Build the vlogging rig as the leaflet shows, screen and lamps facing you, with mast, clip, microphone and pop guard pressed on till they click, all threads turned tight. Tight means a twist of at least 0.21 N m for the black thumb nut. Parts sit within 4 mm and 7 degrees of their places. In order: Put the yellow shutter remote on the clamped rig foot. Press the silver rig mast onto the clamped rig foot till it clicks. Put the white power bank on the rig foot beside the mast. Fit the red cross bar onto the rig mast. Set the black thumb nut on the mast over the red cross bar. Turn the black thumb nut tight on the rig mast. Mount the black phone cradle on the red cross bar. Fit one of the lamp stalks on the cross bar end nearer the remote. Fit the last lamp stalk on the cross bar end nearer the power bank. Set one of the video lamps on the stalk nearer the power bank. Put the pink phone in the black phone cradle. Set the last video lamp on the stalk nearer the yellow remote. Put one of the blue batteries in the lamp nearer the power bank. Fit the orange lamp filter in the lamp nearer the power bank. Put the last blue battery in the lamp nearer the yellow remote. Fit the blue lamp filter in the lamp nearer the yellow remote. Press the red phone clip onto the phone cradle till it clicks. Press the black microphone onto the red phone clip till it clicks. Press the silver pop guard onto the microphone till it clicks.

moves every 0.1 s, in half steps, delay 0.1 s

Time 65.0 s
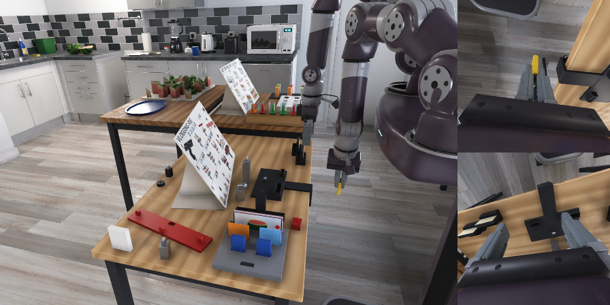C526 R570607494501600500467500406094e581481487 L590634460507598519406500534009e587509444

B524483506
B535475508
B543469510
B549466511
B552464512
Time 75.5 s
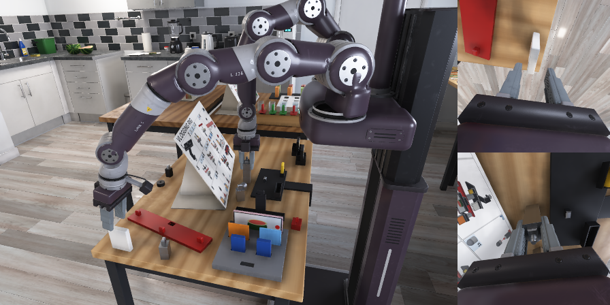C526 R515637499501600500599499483027e524510500 L419627410481598506471500404042e485528410

hold
R501498502
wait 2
R501482502 L504508505
R506464501 L505520506
R517448496500502500500 L504536505
R535444489500506500500 L503544503
R561462480500510500500 L504538502
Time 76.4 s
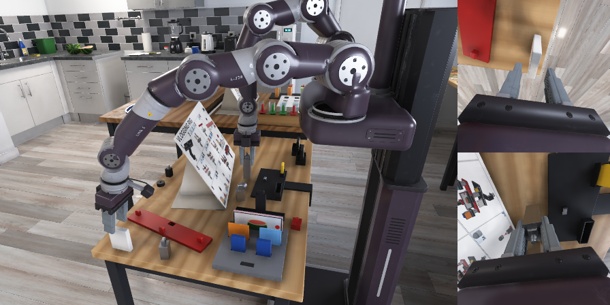C526 R516630498500600500599500483027e526504500 L419632411481598506471500404042e485532411

R579488476500512500500 L504524502
R567502481500510500500
R542504488499506498500 L501500502501500502460
R522504495 L501498502500500500460
R510502497 L501498502500500500476
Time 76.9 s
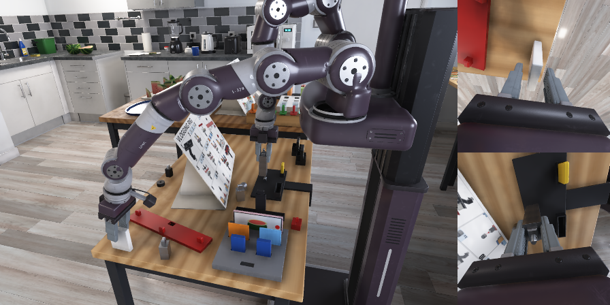C526 R531626493500600500597500475027e535499494 L419638411480598507471501404024e486539411

R507500499500502500500
L503498500
hold
hold
hold
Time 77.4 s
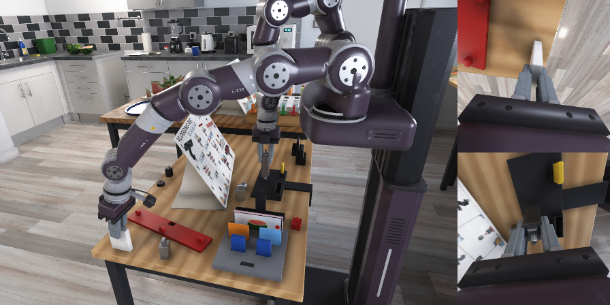C526 R532627493500600500596500474027e536500494 L419638411480598507471501404015e486539411

hold
R501500502
R501504502499498498500
R501506502
R501508502
R501508502
R501510502
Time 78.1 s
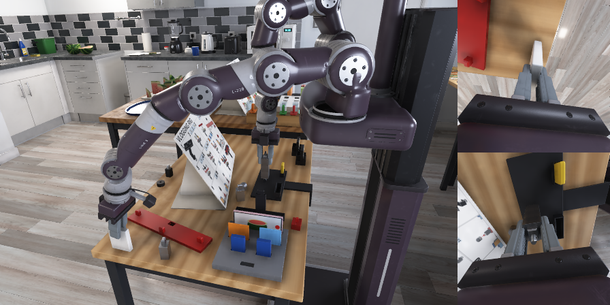C526 R532629493501600500597499474027e535501494 L419638411480598507471501404015e486539411

R500510500
R503510500
R503508500
R501510502
R501510502500500500500
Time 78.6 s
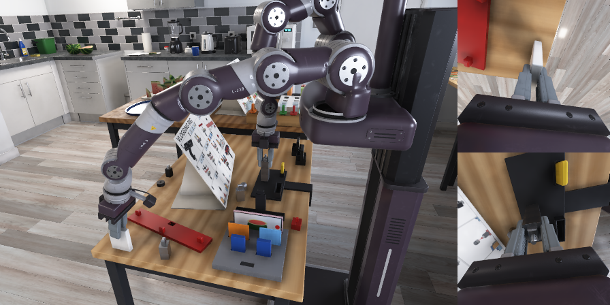C526 R532632493501600500597499474027e534504494 L419638411480598507471501404015e486539411

R503508500
R503508500
R501510502
R501510502
R501514502
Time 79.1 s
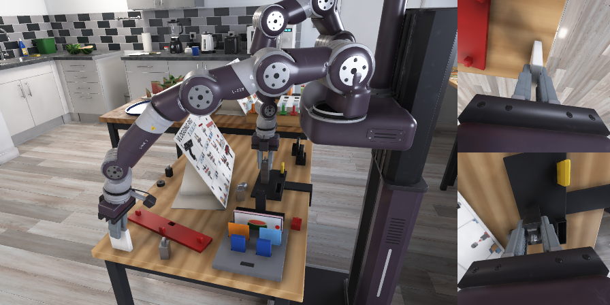C526 R532634493501600500597499474027e533507493 L419638411480598507471501404015e486539411

R501518502
R501524502
R501498502
hold
hold
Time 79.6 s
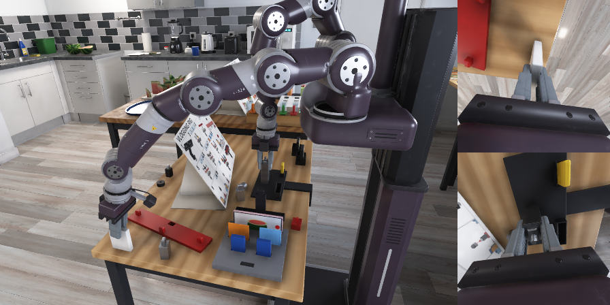C526 R532634493501600500597499474027e533507493 L419638412480598507471501404015e486540411

hold
hold
hold
R503498500
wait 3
R501498502500500500525
hold
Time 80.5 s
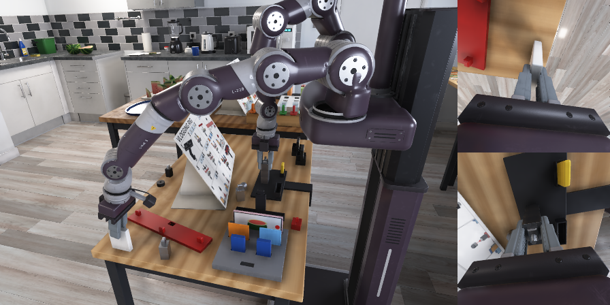C526 R532634493501600500597499474027e533507493 L419638411480598507471501404015e486539411

hold
hold
R503500500
Re483500496 Le500502500
Re465500493 Le500500500
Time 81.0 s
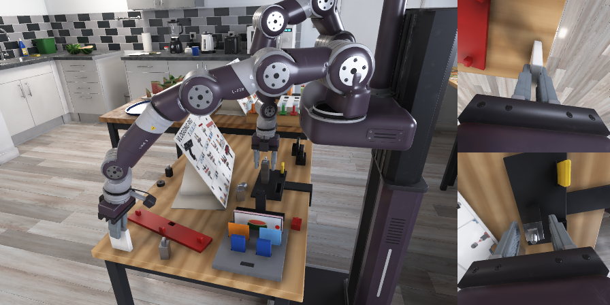C526 R532634493501600500597499474052e533507493 L419638411480598507471501404015e486539411

Re458500493
Re461502494
Re461504494
Re449506488 Le500502500
Re436508486 Le500500500
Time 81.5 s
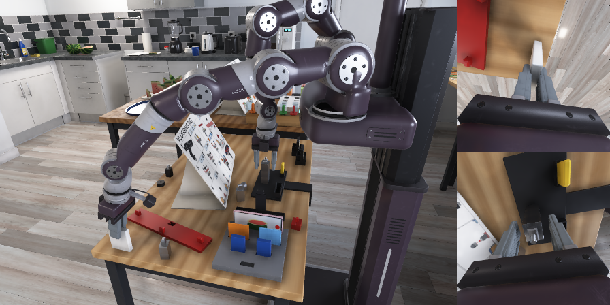C526 R532634493501600500597499474052e528507492 L419638411480598507471501404015e485539411

Re454508492
R501500502e472506495 Le500504500
R504496502e474504493 L504496502e500502500
R504486502 L504484502
R501468502 L503464500
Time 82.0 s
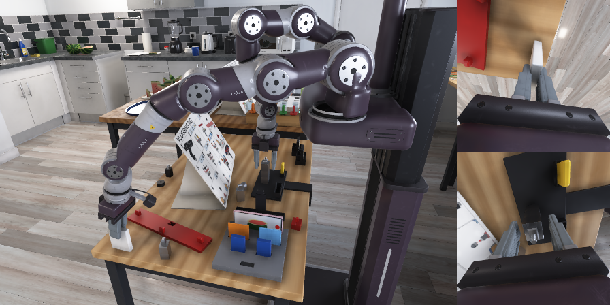C526 R532634493501600500597499474052e517509489 L419638411481598507471501404015e485538411

R501438502 L504430502
R501414507499500498500 L511402507500502500500
R494414531501500492500e521442519 L535396520500512500500e515388508
R486426556501500486500 L561410533500520500500
R484454565498500486500 L568440537499524498500
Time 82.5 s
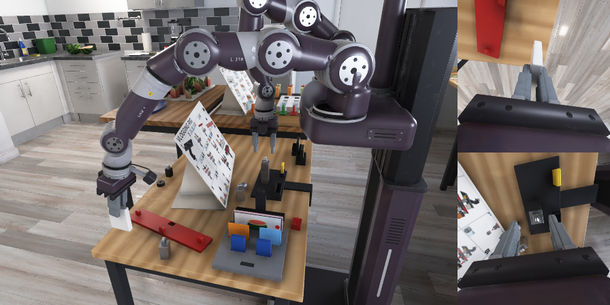C526 R531616496504600501597496474052e521491493 L423618414480598508465500406015e486518411

R483476564498500488500 L562468537500524497500
R484490555499500490500 L555484532500522497500
R483490551499500490500 L554488528499522498500
R475490567498510491500 L573488538500530500500
R464492595496526495500 L599490553500542500500
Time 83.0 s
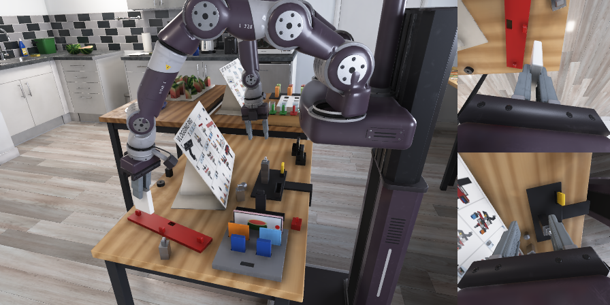C526 R526611512514599499595486474052e522484511 L439612422482598511446500416015e491501415

R461496616498538501500 L616492565499548498500
R456496622503542510500 L622494568499550498500
R457496617507538515500 L625496565499550496500
R459496604510534518500 L625498562499550493500
R469496581510524515500 L625498562500550487500
